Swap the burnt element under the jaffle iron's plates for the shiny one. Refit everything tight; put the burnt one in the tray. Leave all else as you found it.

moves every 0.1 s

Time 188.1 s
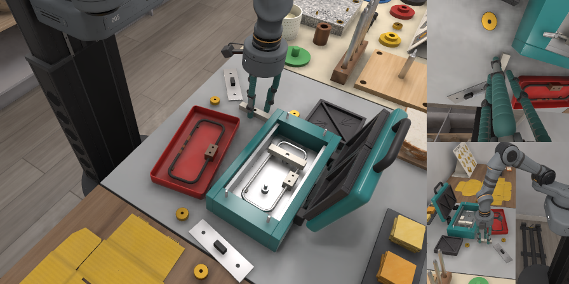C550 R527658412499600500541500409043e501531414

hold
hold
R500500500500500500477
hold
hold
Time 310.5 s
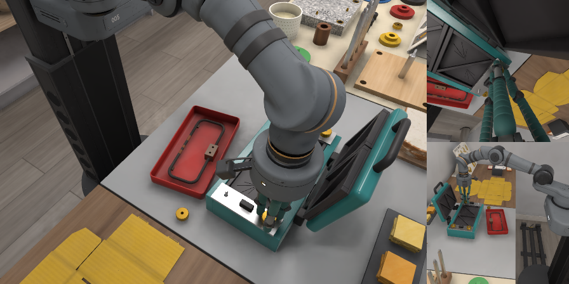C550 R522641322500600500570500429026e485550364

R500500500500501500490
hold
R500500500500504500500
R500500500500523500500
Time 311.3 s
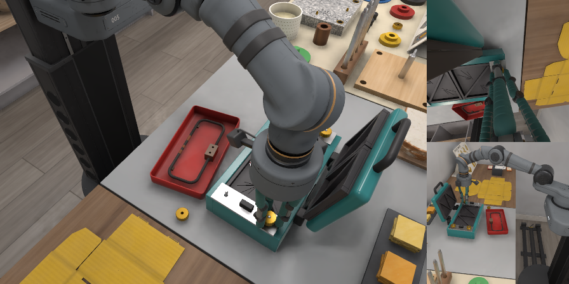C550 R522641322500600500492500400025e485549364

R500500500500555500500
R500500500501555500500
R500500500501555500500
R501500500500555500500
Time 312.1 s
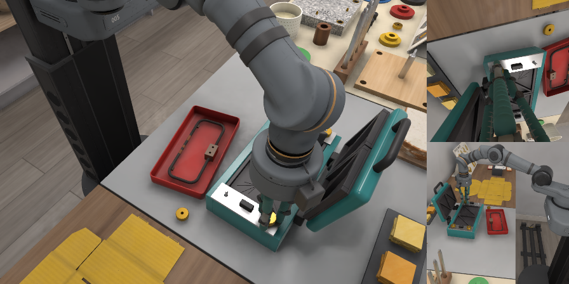C550 R522641323500600500401500516025e487548365

R501500500500555500500
R501500499500555500500
R501500499500555500500
R501500499500554500500
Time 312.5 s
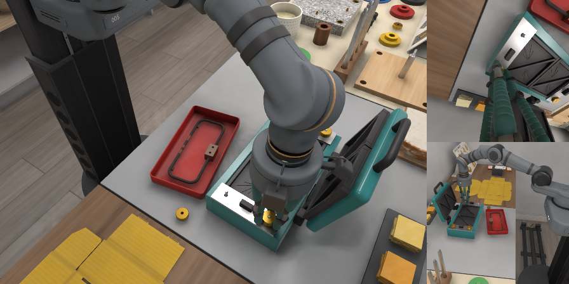C550 R522642323500600500444500583025e487547365

R500500499500555500500
R500500499500555500500
R500500499501555500500
R500500499501555500500
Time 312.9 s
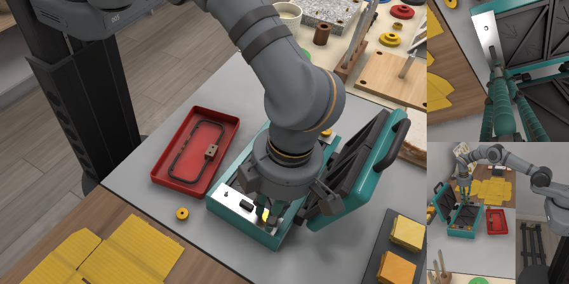C550 R522642323500600500523500597025e489547366

R500500499500555500500
R500500499500555500500
R500500499500551500500e501501499
R500500499500532500500
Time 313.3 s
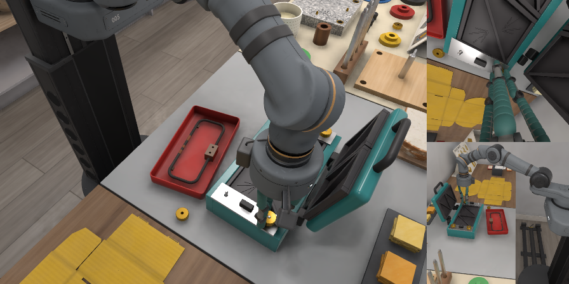C550 R522642323500600500584500554025e489547367

hold
hold
R500500499500500500500
hold
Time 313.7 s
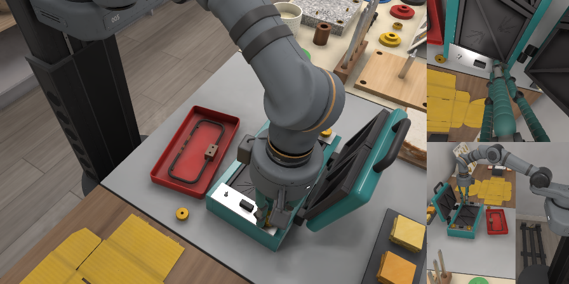C550 R522642323500600500586500550025e489547367

R500500499500500500510
R500500499500499500508
hold
hold
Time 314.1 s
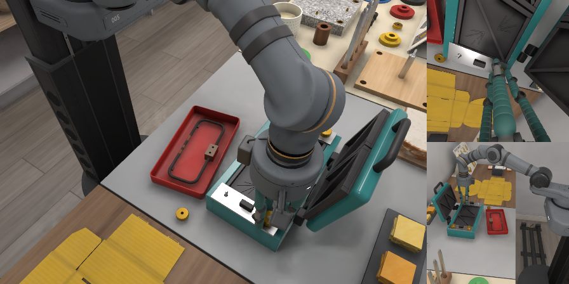C550 R522642322500600500586500551033e489547367

R500500501500496500500
R500500501500477500500
R500500500500457500500
R499500500500447500500
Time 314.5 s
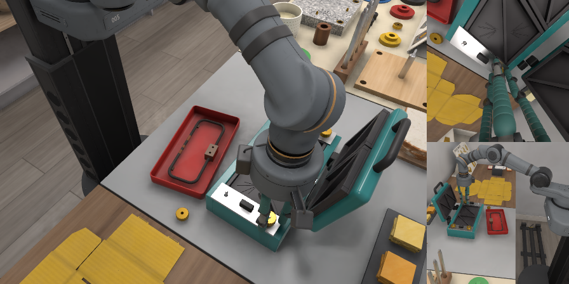C550 R522642322500600500557500582033e489547366

R500500500500445500500
R500500500500445500500
R500500500500445500500
R500500500500445500500
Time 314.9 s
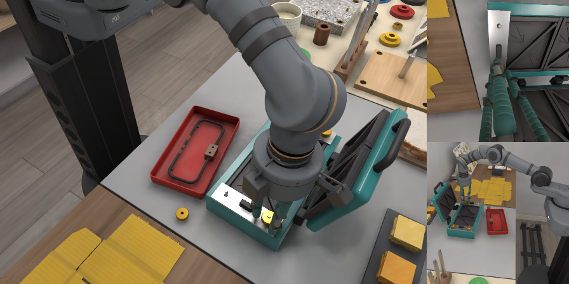C550 R522642322500600500477500597033e488547366

R500500500500445500500
R500500500500445499500
R500500500500446499500
R500500500500446500500
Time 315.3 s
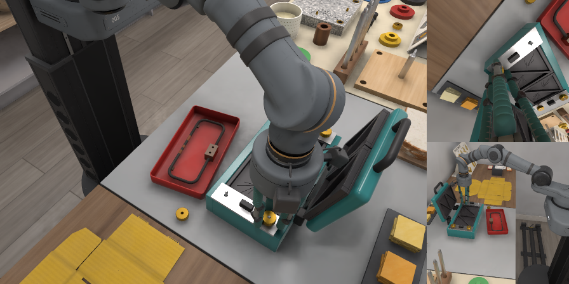C550 R522642322500600500413500550033e487547365

R500500500500445500500
R500500500500445500500
R500500500500446500500
R500500500500445500500
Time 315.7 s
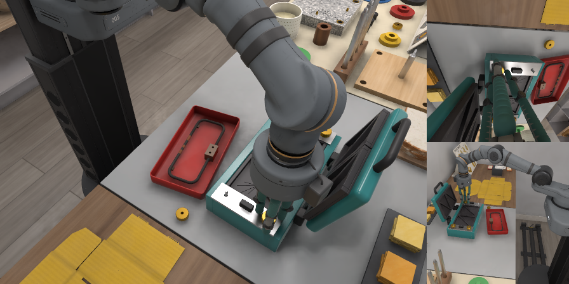C550 R522641322500600500405500470033e487548365

R500500500500445500500e496505498
R500500501500445500500
R499500500500445500500
R500500500500445500500
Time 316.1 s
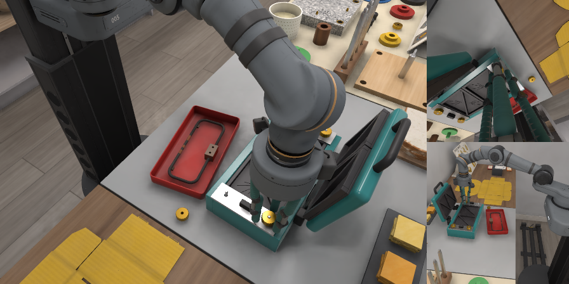C550 R522641322500600500457500409033e485549365

R500501500500445500500
R500500500500445500500
R499500500500446500500
R500500500500445500500
